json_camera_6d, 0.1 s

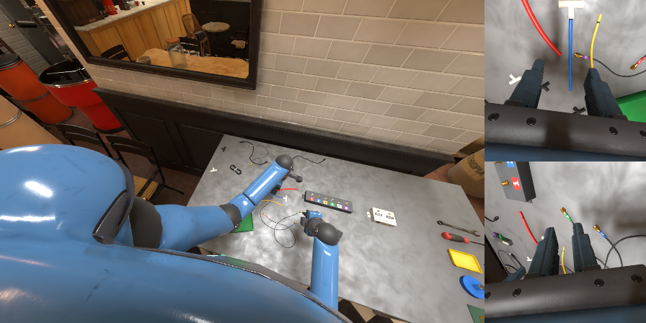R 299 263 762, 8 9 99, -13 99 -7, 22. L 177 138 858, 1 59 81, -46 72 -52, 54. Base. Camera 855, 0 -60 -80
{"right": {"position": [0.299, 0.263, 0.762], "rotation": [0.988, 0.126, -0.094, -0.133, 0.988, -0.075], "gripper": 0.022}, "left": {"position": [0.177, 0.138, 0.858], "rotation": [0.889, 0.367, -0.275, -0.459, 0.718, -0.523], "gripper": 0.054}, "base": [0.000, 0.000, 0.000]}

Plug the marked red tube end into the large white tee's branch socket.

{"right": {"position": [0.298, 0.238, 0.781], "rotation": [0.989, 0.116, -0.092, -0.130, 0.978, -0.162], "gripper": 0.022}, "left": {"position": [0.121, 0.120, 0.873], "rotation": [0.816, 0.464, -0.344, -0.578, 0.653, -0.490], "gripper": 0.054}, "base": [0.000, 0.000, 0.000]}
